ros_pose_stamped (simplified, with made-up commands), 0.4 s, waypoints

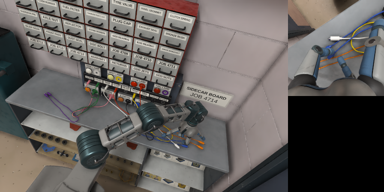R 579 -399 740, 1 0 -100, 95 31 1, 20, tips 0 -20 157, 123 0 139, 0 19 157, -123 0 139. Base. Camera -95 -232 1644, 70 12 -70, 30 -94 14
pose: {position: {x: 0.5789, y: -0.3995, z: 0.7402}, orientation: {x: 0.587, y: 0.809, z: 0.002, w: 0.003}}
gripper: {position: 0.0201}
thumb: {thumb_x: 0.0000, thumb_y: -0.0198, thumb_z: 0.1571}
index: {index_x: 0.1230, index_y: 0.0000, index_z: 0.1391}
middle: {middle_x: 0.0000, middle_y: 0.0192, middle_z: 0.1574}
ring: {ring_x: -0.1229, ring_y: 0.0000, ring_z: 0.1392}
base: {forward: 0.0000, left: 0.0000, turn_left: 0.000}

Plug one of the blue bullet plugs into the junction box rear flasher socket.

pose: {position: {x: 0.5780, y: -0.3989, z: 0.7200}, orientation: {x: 0.587, y: 0.810, z: 0.001, w: 0.003}}
gripper: {position: 0.0000}
thumb: {thumb_x: 0.0000, thumb_y: -0.0050, thumb_z: 0.1493}
index: {index_x: 0.1179, index_y: 0.0000, index_z: 0.1433}
middle: {middle_x: 0.0000, middle_y: -0.0039, middle_z: 0.1445}
ring: {ring_x: -0.1168, ring_y: 0.0000, ring_z: 0.1446}
base: {forward: 0.0001, left: 0.0000, turn_left: 0.000}
